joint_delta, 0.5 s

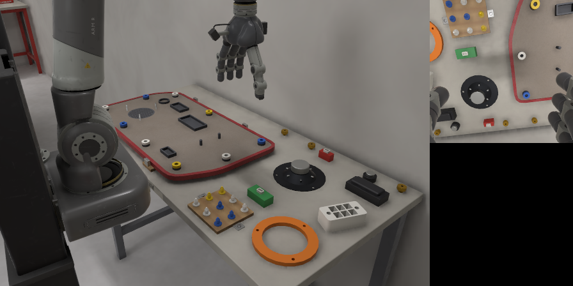R joints 9 2 15 105 -26 86 -104, 499 43 1173, 0 0 -100, 8 100 0, 141, tips 0 -83 177, 30 80 179, 0 80 179, -30 80 179. Torso joints 762. Base. Camera -54 -757 1516, 43 76 -48, 86 -51 -2

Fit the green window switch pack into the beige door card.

R513500481551531429626468t500514499i500479499m500479499r500479499 B500500500
